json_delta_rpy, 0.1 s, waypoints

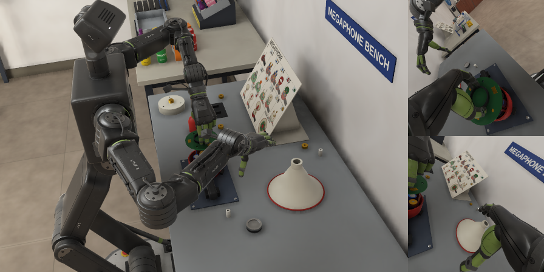R 449 -220 203, 14 15 -98, 69 69 21, 96, tips 15 -25 116, 21 118 117, 4 119 118, -12 119 114, -28 115 95. L 318 -2 164, -1 0 -100, -8 100 0, 52, tips 15 -11 124, 24 -77 126, 6 -78 125, -10 -42 56, -22 -41 51. Base. Camera 166 -1356 1163, 10 80 -59, 98 -18 -8

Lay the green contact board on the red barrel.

{"right": {"position": {"x": 0.0, "y": 1.0, "z": -0.3}, "rotation": {"roll": -0.2, "pitch": -0.1, "yaw": 0.4}, "thumb": {"thumb_x": -0.8, "thumb_y": -0.4, "thumb_z": -0.1}, "index": {"index_x": -0.3, "index_y": 0.3, "index_z": -0.5}, "middle": {"middle_x": 0.0, "middle_y": 0.4, "middle_z": 0.0}, "ring": {"ring_x": 0.1, "ring_y": -0.2, "ring_z": 0.0}, "little": {"little_x": -0.3, "little_y": 0.7, "little_z": -0.9}}, "left": {"position": {"x": -1.6, "y": -5.6, "z": -18.7}, "rotation": {"roll": -0.3, "pitch": 0.0, "yaw": 0.2}, "grip": 0.39, "thumb": {"thumb_x": 0.9, "thumb_y": -14.8, "thumb_z": -1.2}, "index": {"index_x": -1.0, "index_y": 8.6, "index_z": -1.1}, "middle": {"middle_x": 0.0, "middle_y": 5.8, "middle_z": -1.1}, "ring": {"ring_x": 0.7, "ring_y": 0.8, "ring_z": 1.2}, "little": {"little_x": 0.7, "little_y": 0.8, "little_z": 0.5}}, "base": {"forward": 0.1, "left": -0.1, "turn_left": 0.0}}
